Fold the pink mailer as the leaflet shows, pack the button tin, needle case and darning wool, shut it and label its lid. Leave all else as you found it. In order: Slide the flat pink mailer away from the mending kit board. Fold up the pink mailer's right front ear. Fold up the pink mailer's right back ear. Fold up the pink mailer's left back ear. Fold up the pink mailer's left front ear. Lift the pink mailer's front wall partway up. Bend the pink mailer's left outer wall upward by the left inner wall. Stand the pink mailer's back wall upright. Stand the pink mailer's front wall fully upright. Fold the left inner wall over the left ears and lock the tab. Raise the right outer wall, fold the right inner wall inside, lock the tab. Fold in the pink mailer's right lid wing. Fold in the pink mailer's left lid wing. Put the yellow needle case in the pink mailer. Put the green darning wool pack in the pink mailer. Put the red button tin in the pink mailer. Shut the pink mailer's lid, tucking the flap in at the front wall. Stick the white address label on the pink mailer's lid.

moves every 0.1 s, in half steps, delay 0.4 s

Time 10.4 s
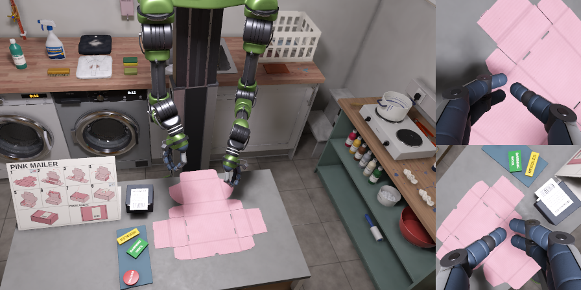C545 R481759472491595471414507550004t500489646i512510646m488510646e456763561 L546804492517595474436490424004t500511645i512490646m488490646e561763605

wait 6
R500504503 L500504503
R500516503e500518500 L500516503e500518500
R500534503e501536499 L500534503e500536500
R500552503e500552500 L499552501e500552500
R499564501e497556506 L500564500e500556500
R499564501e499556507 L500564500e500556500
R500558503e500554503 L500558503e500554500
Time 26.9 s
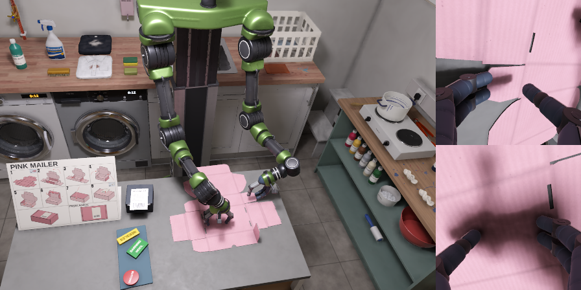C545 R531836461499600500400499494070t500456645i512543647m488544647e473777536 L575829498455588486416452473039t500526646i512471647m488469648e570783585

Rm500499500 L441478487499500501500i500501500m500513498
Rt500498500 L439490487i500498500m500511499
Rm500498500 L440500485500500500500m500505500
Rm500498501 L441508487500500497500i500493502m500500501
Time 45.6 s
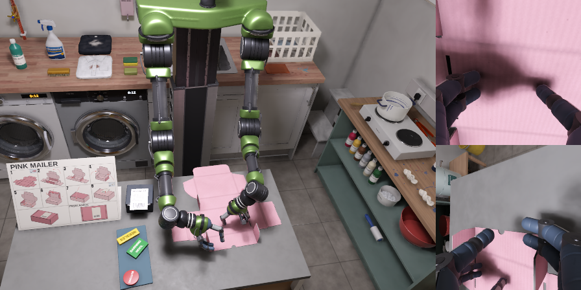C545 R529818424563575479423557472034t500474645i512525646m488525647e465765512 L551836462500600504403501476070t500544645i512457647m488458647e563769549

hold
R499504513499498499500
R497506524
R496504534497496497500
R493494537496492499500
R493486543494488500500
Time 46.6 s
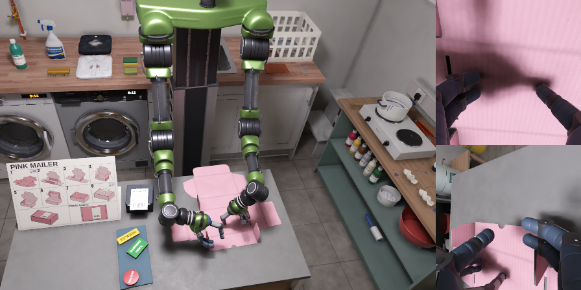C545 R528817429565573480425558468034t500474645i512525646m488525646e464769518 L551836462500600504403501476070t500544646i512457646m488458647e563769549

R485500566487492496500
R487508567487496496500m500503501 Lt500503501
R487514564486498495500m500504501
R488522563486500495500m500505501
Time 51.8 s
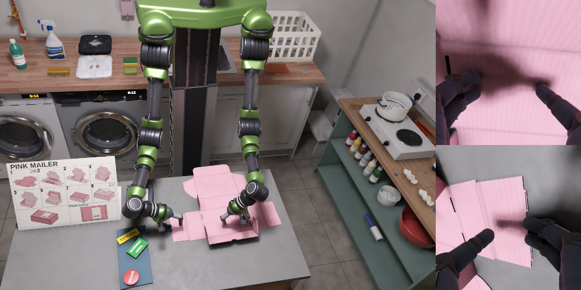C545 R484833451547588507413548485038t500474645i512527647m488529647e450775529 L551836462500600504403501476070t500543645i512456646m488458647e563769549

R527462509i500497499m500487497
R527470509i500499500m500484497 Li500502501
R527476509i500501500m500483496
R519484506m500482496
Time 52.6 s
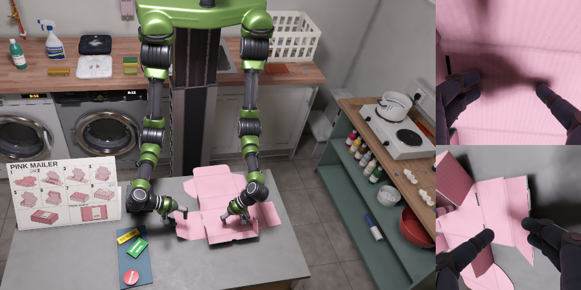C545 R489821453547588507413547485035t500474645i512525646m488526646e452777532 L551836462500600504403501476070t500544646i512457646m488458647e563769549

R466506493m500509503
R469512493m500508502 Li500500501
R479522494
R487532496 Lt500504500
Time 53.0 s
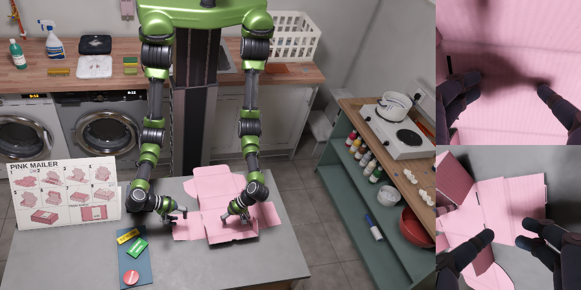C545 R487822452548588508414548485030t500474645i512525646m488517645e451776531 L551836462500600504403501476070t500545645i512458646m488458647e563769549

R493540499 Lt500503500i500500501
R496546499
R500550500 Lt500503501
R500544500
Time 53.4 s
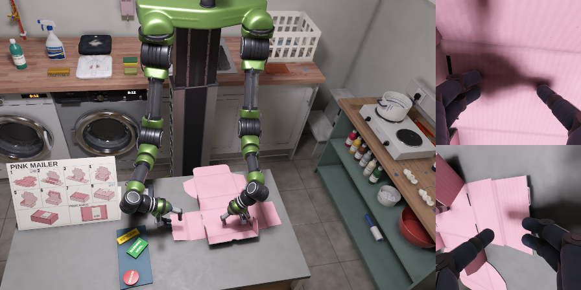C545 R483825451548587508414549485034t500474645i512525646m488524646e450776529 L551836462500600504403501476070t500545645i512458646m488458647e563769549

hold
Li500500501
hold
hold
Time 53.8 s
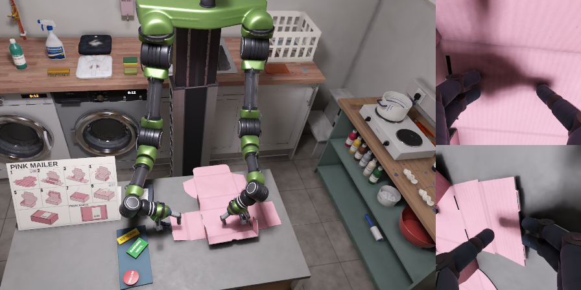C545 R482833451548587508414549485034t500474645i512525646m488524647e450775528 L551836462500600504403501476070t500544645i512457646m488458647e563769549

R520500505
R540500510
R554498512
R556498514
R551498512
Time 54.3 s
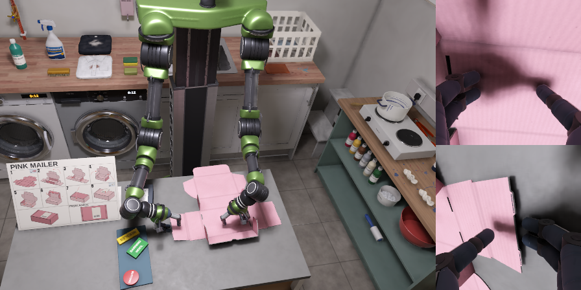C545 R482834451548588508414548485034t500474645i512525646m488524647e450775528 L551836462500600504403501476070t500544646i512457646m488458647e563769549

R544496511501500499500
R536486509
R533474509500500500500
R540454510
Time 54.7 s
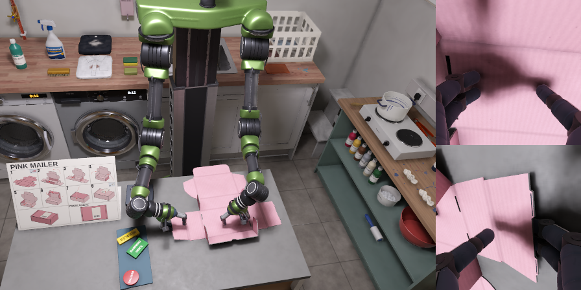C545 R490834453548588508414548485034t500474645i512525646m488525647e453776530 L551836462500600504403501476070t500544646i512457646m488458647e563769549

R550440514
R559438513
R560444515
R560458515i500498500
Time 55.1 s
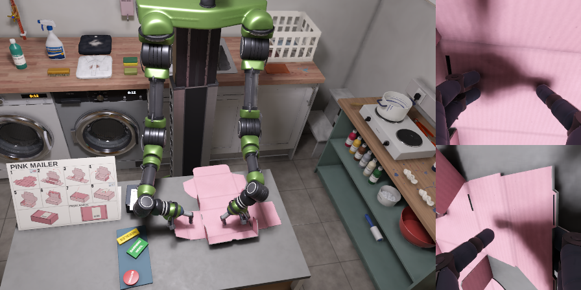C545 R496831454548587508414548485035t500474645i512525646m488526647e455777533 L551836462500600504403501476070t500544646i512457646m488458647e563769549

R557468515m500497499
R554480512m500496499
R550490511i500498500
R543496510500500497500
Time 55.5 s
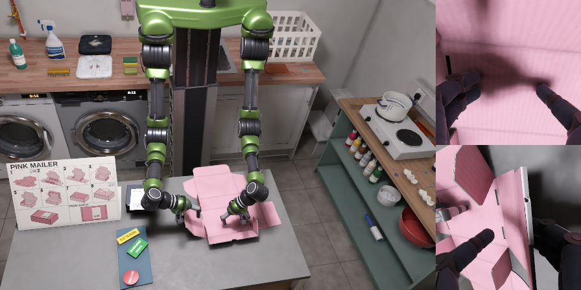C545 R505821456547588508413548485036t500474645i512526646m488527647e457778536 L551836462500600504403501476070t500544646i512457647m488458647e563769549

R531498507m500497500 Lt500504500
R513498504i500501500
R493496499i500501500
R480494495500500500500
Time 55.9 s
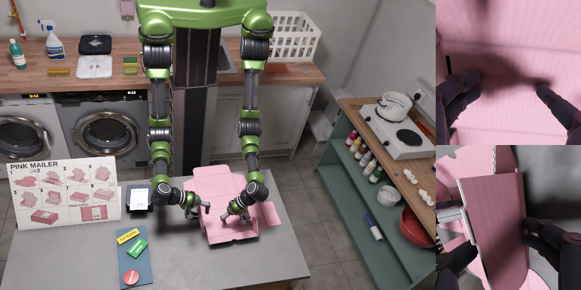C545 R514818459547588508414548485034t500474645i512525646m488525646e459779537 L551836462500600504403501476070t500544646i512457647m488458647e563769549

R473492494 Li500500502
R466490493
R456488492
R443488499m500499500
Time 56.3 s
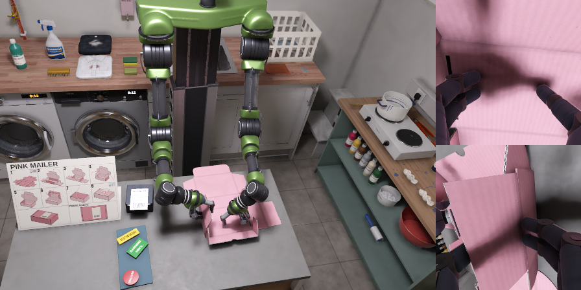C545 R516817459548587508414549485034t500474645i512525647m488525647e459779537 L551836462500600504403501476070t500544645i512457646m488458647e563769549

R437488509
R434488518
R439488522500500503500m500501500 Lt500503501i500500501
R449494526
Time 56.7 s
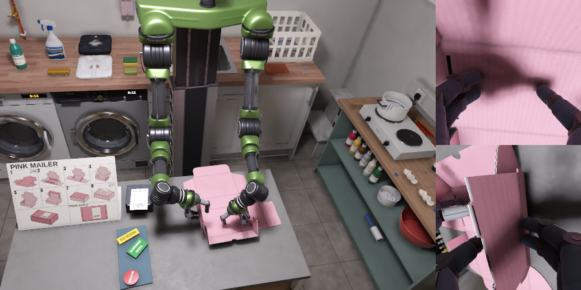C545 R510816458548587508414549485034t500474645i512525647m488524647e458779536 L551836462501600504403502476070t500544645i512457647m488458647e563769549

R459500533501500501500
R465504541
R469506548
R472506556
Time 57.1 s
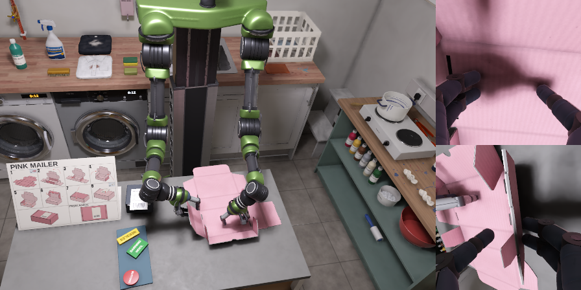C545 R499814461548587508414548485034t500474645i512525647m488524647e455780540 L551836462501600504403502476070t500544645i512457647m488458647e563769549

R477504560 Li500499500
R484502564493502502500
R490504564482506505500
R499506562469508507500
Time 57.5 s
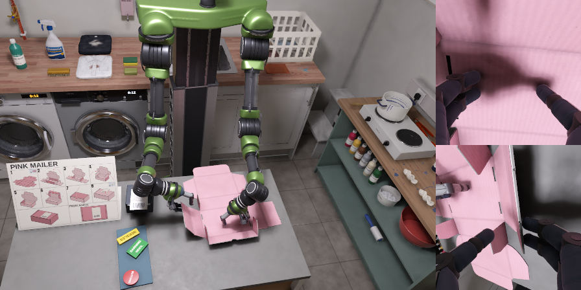C545 R493814468548587508414548486034t500474645i512525647m488525647e453782547 L551836462500600504403501476070t500544646i512457647m488458647e563769549

R508508556459508509500
R515508549456508509500 Li500500501
R520510540454508509500
R523512535452510507500
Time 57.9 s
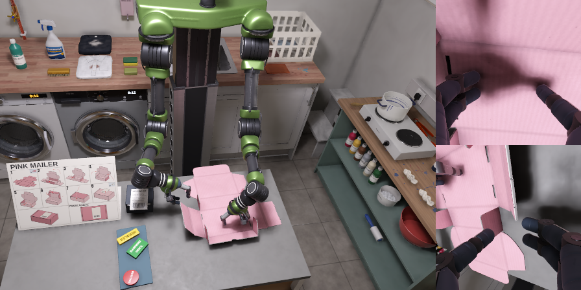C545 R490815478547588502413546484034t500474645i512525647m488525647e454784562 L551836462500600504403501476070t500544646i512457646m488458647e563769549

R524514533452508507500
R524514530452508507500
R525514529452508507500
R525514526452508507500 Lt500503500
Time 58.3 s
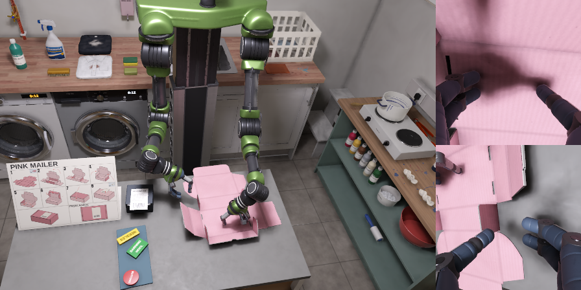C545 R492816485542588477410537478034t500474645i512525647m488525647e454784582 L551836462500600504403501476070t500544646i512457646m488458647e563769549

R525514526451508506500
R526514525451508506500
R526516525451508506500
R528516523452508507500
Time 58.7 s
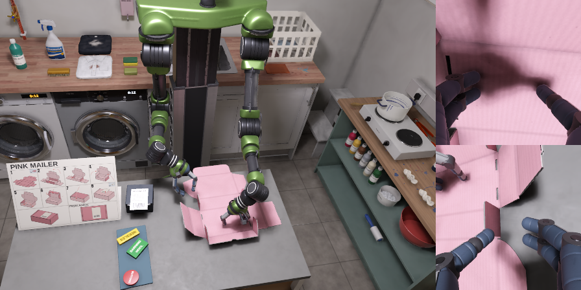C545 R496819490536580452407526474034t500474645i512525647m488525647e451780599 L551836462500600504403501476070t500544646i512457646m488458647e563769549

R528516523452508507500
R526518522452508507500
R525516520454508506500
R516514515468506505500
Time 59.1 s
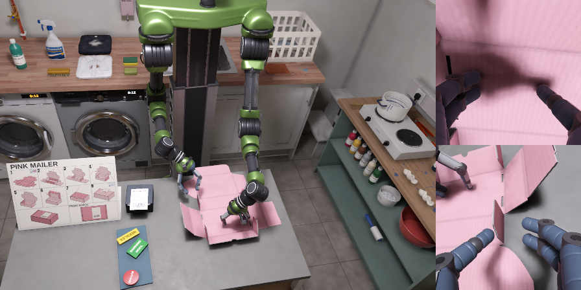C545 R501820493531564430405515472034t500474645i512525647m488525647e440775610 L551836462500600504403501476070t500544645i512457646m488458647e563769549

R507508507482504505500
R501502501493502502500
hold
hold
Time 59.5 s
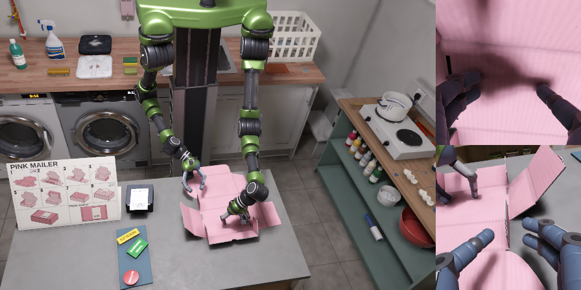C545 R505823497525544414404504474034t500474645i512525647m488525647e427772607 L551836462500600504403501476070t500544645i512457646m488458647e563769549

hold
hold
hold
Li500499502
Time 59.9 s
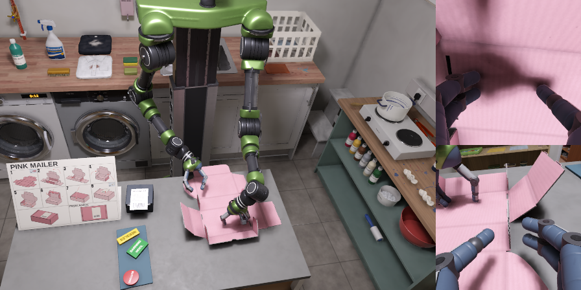C545 R505823497523540411403501475034t500474645i512525647m488525647e425772606 L551836462500600504403501476070t500544645i512457646m488458647e563769549

R500500497 Lt500502501
hold
hold
Li500499501
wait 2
R506510476499502501500t500504500i500495500m500495500
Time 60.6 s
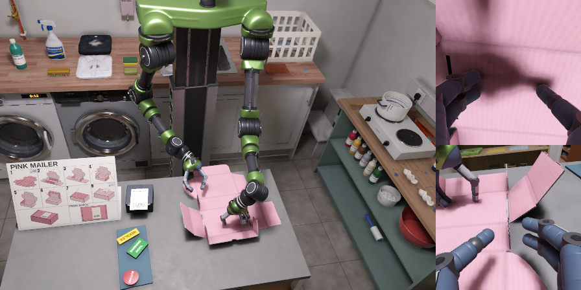C545 R505823497524540411403501475034t500474645i512525647m488525647e426772606 L551836462500600504403501476070t500544646i512457647m488458647e563769549

R512520454497502500500
R516528436496502502500t500504500i500495500m500495500 Li500499500
R516528433496502502500t500504500i500495500m500495500 Lt500503500
R512520451t500504500i500495500m500495500
Rt500504500i500495500m500495500
Rt500504500i500495500m500495500
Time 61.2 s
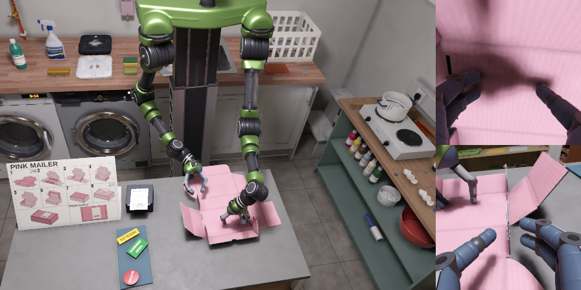C545 R507825491523539411403501476026t500477645i512521647m488521647e430775603 L551836462500600504403501476070t500544646i512457647m488458647e563769549

R500502497t500504500i500495500m500495500 Li500499501
Rt500504500i500495500m500495500
Rt500504500i500495500m500495500 Lt500503501
Rt500504500i500495500m500495500
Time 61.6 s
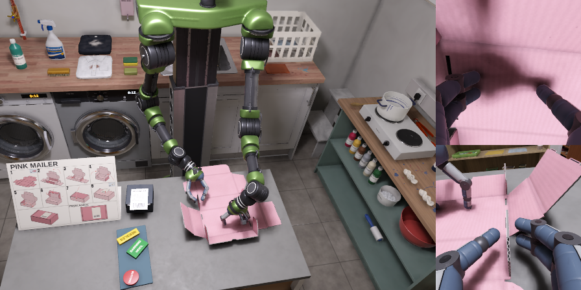C545 R508828485522538410403500476016t500482645i512515647m488515647e435778599 L551836462500600504403501476070t500544645i512457646m488458647e563769549

Rt500504500i500495500m500495500
Rt500504500i500495500m500495500
R501498499503500500500t500504500i500496500m500496500
R504494493514500502500t500504498i500496498m500496498
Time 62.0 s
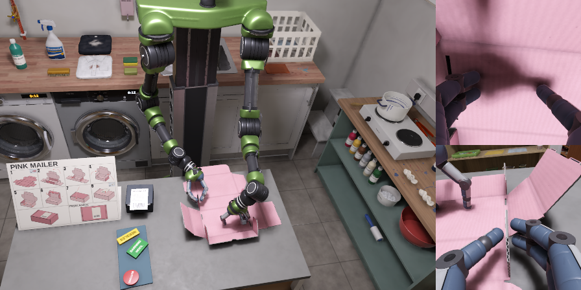C545 R508828485522538410403500476006t500487645i512510647m488509647e435778599 L551836462500600504403501476070t500544645i512457646m488458647e563769549

R505490486527500506500t500514493i500488494m500488494
R506486479537500510500t500524486i500481489m500481489 Li500500501
R505486474544502511500t500526484i500479489m500478488
R505486472546502512500m500478488
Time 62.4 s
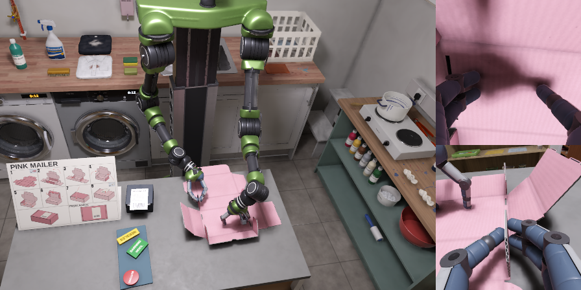C545 R508828485522540411403500476000t500489646i512507647m488506647e435778599 L551836462500600504403501476070t500544646i512457646m488458647e563769549

R506488470549502512500i500480489
R506490470549502512500
R507492469549502512500
R507494469547500511500 Lt500502500
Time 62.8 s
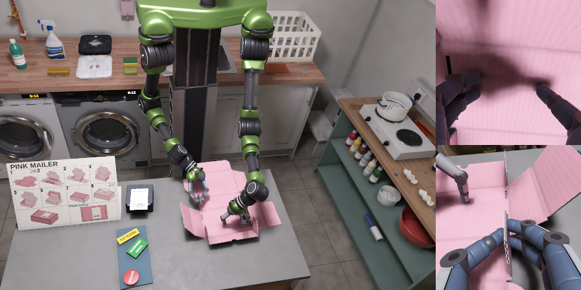C545 R510826482519560422403500476000t500491644i512505646m488505646e440780595 L551836462500600504403501476070t500544646i512457646m488458647e563769549

R509496467547500511500
R509500467550500511500
R510502468550500511500 Li500499501
R510506468550500511500
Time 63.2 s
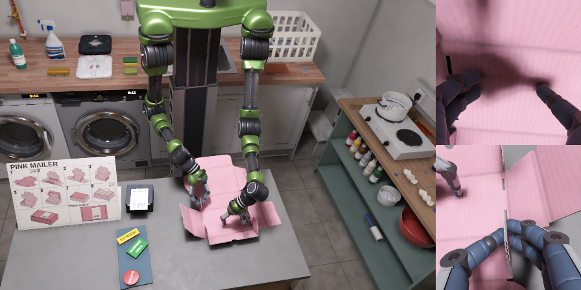C545 R510825478514580441403500477000t500491644i512505645m488505646e447783583 L551836462500600504403501475070t500545646i512457646m488458647e563769549

R510508468549498512500
R509510470549498512500
R510514471547498511500
R509516473548500510500 Lt500501501
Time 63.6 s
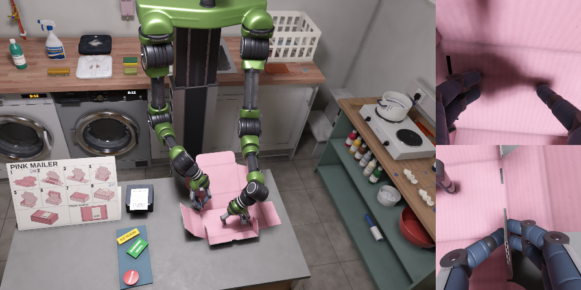C545 R511825474508593465403500477000t500491644i512505645m488505646e455785567 L551836462500600504403501475070t500545645i512457646m488458647e563769549

R510518474548500510500 Li500498502
R509520476550500511500
R509524476550498511500
R510526477548498510500
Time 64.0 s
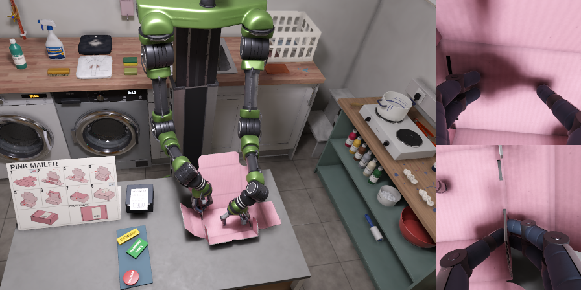C545 R512827469501600491403499477000t500491644i512505645m488505646e462782549 L551836462500600504403501475070t500545645i512457646m488458647e563769549

R509528478547500511500
R508522486536500506500 Li500498501
R504516493521500503500t500524486m500477487 Lt500501500
hold
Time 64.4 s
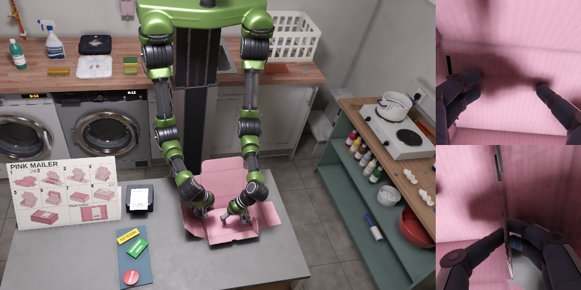C545 R513829466495598519403499477000t500491644i512505645m488505646e469775531 L551836462500600504403501475070t500544646i512457647m488458647e563769549

Li500498500
hold
hold
L502504507510504510500t500494500i500506500m500507500
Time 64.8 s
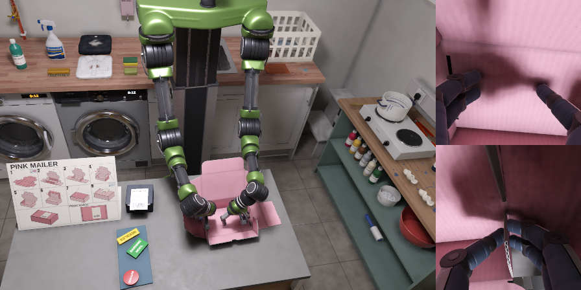C545 R514831464491593535403499477000t500491644i512505645m488505646e472769521 L551836462500600504403501475070t500544646i512457647m488458647e563769549

L504488504516506518500t500488500i500512500m500512500
L508472497515504525500m500512500
L512458487505500527500t500488500i500512500m500512500
L520438475497496530500t500495500i500510500m500505500
L527428471493492534500t500495500i500505500m500505500
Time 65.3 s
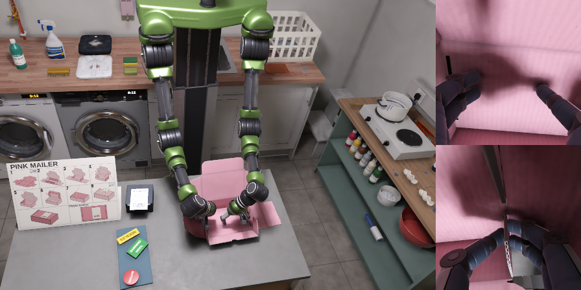C545 R514831464491593535403499477000t500491644i512505645m488505646e472769521 L551836462498600506403500476066t500542646i512458646m488460647e564768547

R503504506 L534424466490490537500t500496500i500505500m500503500
L541430465490488537500t500494498i500503499m500505499
L548440468489488539500t500484495i500511497m500513497
L554448471489486539500t500496499i500502499m500503499
